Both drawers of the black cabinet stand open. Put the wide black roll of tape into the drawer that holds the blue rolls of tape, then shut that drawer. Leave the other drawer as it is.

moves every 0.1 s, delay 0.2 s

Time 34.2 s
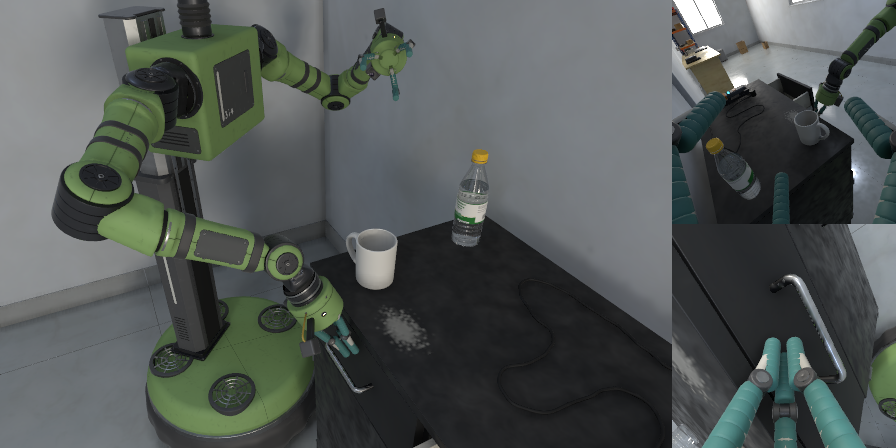C533 R504667400550587497422543454008e416584388 L526574507494511401402479504102e496615603

hold
hold
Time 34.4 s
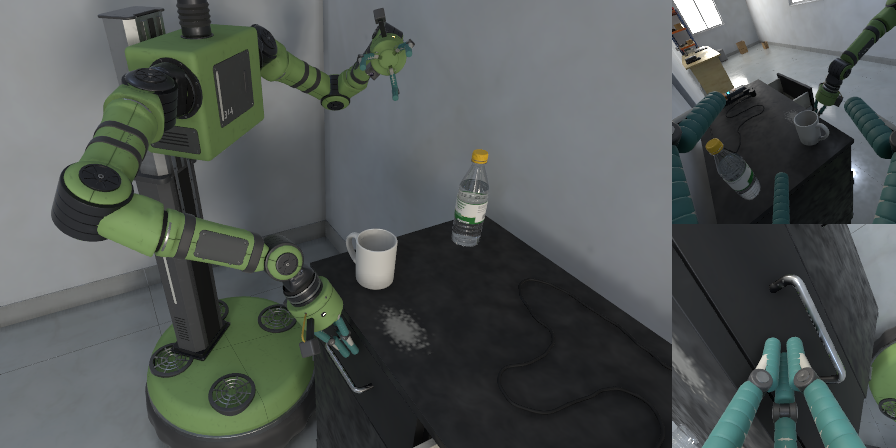C533 R504667400550587497422543454008e416584388 L526574507494511401402479504102e496615603

R495499498
R490497495
R480492490
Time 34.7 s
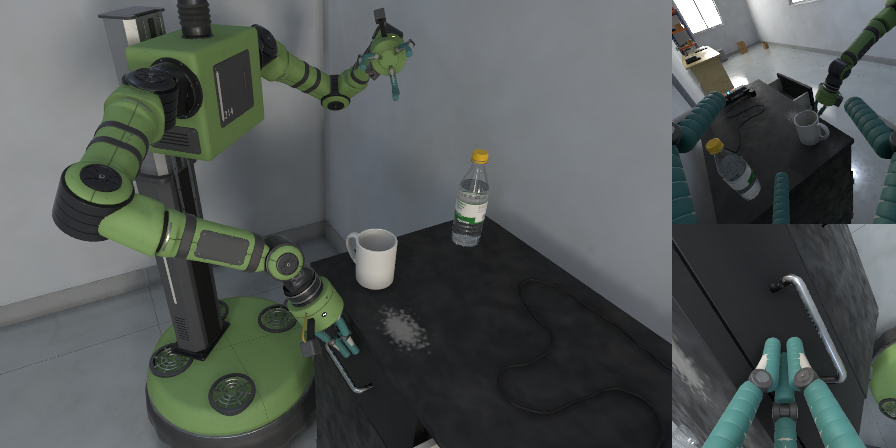C533 R504668400550587497422543454008e416584388 L526574507494511401402479504102e496615603

R472485486500499500540
R467472483500499500540
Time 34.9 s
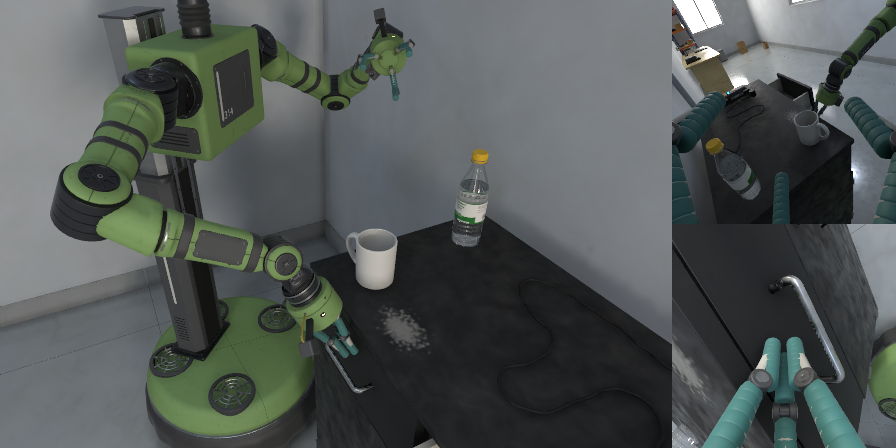C533 R503667399550587497422543454008e413584388 L526574507494511401402479504102e496615603

R466460482500500500540
R471453485501500500540
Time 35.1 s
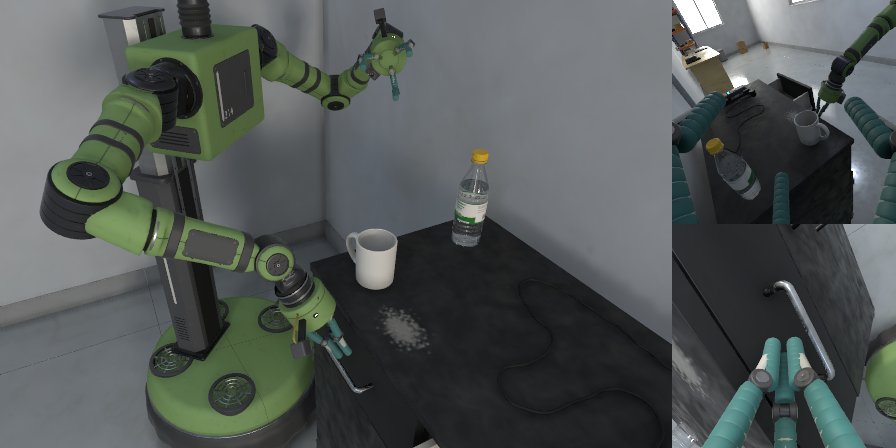C533 R499665397550587497422543454019e407582388 L526574507494511401402479504102e496615603

R477454488501500500520
R484464492
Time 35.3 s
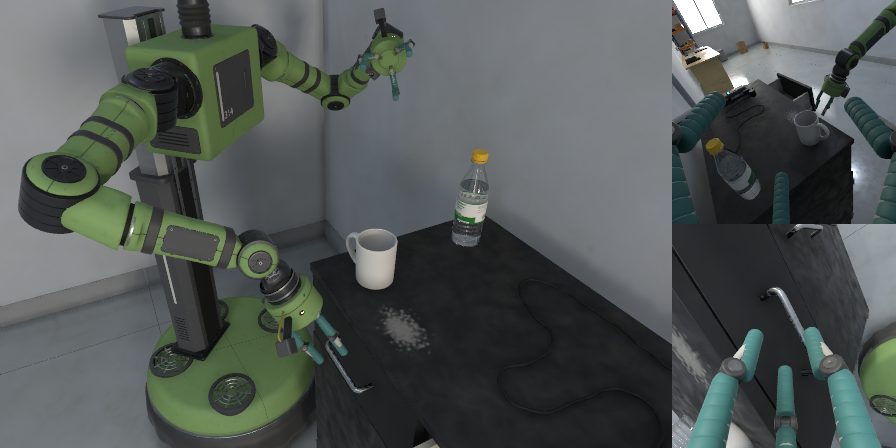C533 R493659394550587497422543454055e400579389 L526574507494511401402479504102e496615603

R490475495
R495486498
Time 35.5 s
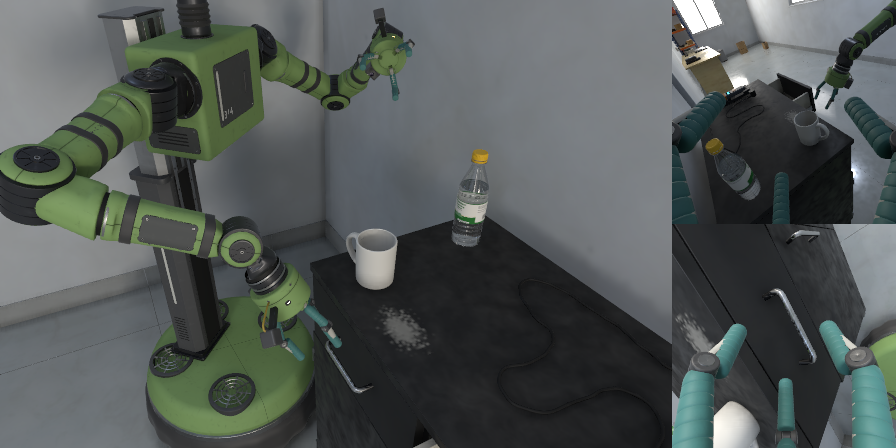C533 R490651392550587497422543454071e395577390 L526574507494511401402479504102e496615603

hold
hold
